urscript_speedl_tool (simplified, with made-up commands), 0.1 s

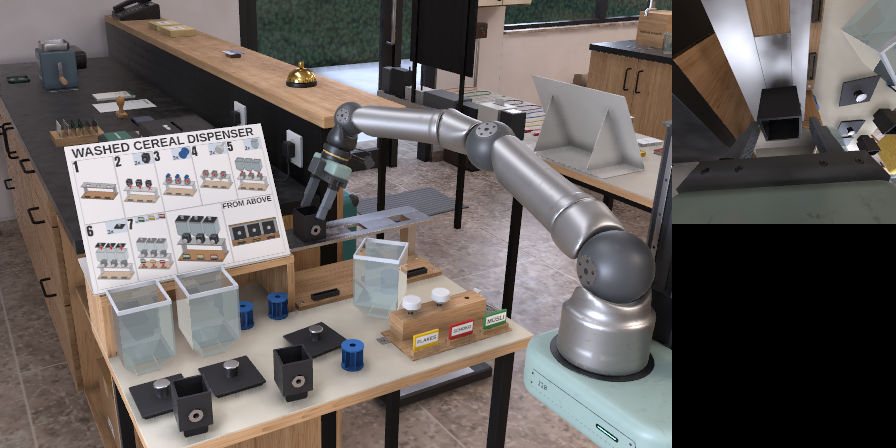R -50 603 1578, -38 90 -20, 47 0 -88, 72. Base. Camera 809, 0 38 93, 100 0 0

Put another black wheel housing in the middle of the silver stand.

speedl(in_tool([-0.090, 0.100, -0.103, 0.10, 0.06, 0.48]), a=5)
rq_move(89)
set_base([0.000, 0.000, 0.00])
